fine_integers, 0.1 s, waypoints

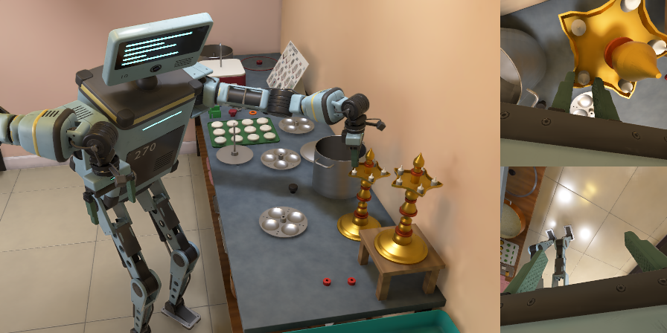R 373 -374 382, 0 0 -100, 0 -100 0, 110. L 670 410 268, 10 5 -99, 36 -93 -1, 26. Base. Camera 1300 -945 1169, -53 65 -54, 78 63 0
37267,-37445,38245,-31407,5,-14,11000,66968,41009,26807,-30515,-5675,-1665,2633,0,0,0

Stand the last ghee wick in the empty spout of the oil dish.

37263,-37427,38194,-31416,5,-3,11000,66968,41009,28807,-30511,-5668,-1647,6633,-26,23,0
